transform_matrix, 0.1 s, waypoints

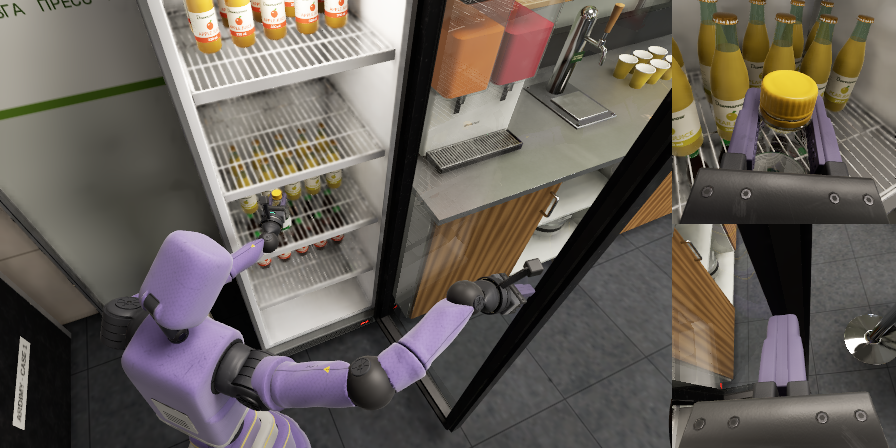R 380 -598 432, 63 -66 -41, -73 -68 0, 0. L 622 117 197, 95 30 6, 30 -95 0, 30. Camera -157 -414 1148, 60 25 -76, 38 -93 -1
right matrix: 0.278 -0.729 0.626 0.380 -0.301 -0.685 -0.663 -0.598 0.912 -0.004 -0.410 0.432; gripper: 0.000
left matrix: -0.059 0.297 0.953 0.622 -0.017 -0.955 0.296 0.117 0.998 0.001 0.061 0.197; gripper: 0.030

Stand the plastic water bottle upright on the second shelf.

right matrix: 0.283 -0.721 0.632 0.376 -0.299 -0.693 -0.656 -0.600 0.911 -0.003 -0.411 0.429
left matrix: -0.055 0.296 0.954 0.616 -0.018 -0.955 0.295 0.111 0.998 -0.001 0.058 0.198; gripper: 0.000
